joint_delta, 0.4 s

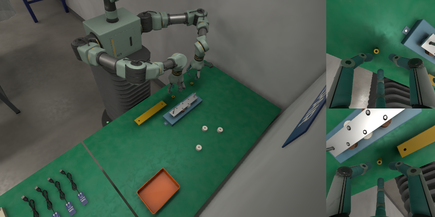R joints 97 -7 -104 86 -109 91 35, 425 133 909, 0 0 -100, -87 -49 0, 44, tips 0 -31 146, 26 15 147, -26 15 146. L joints 95 63 -101 116 -122 100 -9, 430 330 911, 1 0 -100, 86 -51 1, 42, tips 0 30 147, 25 -14 147, -25 -15 147. Torso joints 349. Base. Camera 914 -496 1787, -40 43 -81, 69 72 4

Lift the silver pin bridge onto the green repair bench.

R540596488448544524332516t500493500i507504500m492505500 L530320515351543531511518t500508500i508496500m491495500 B500500500
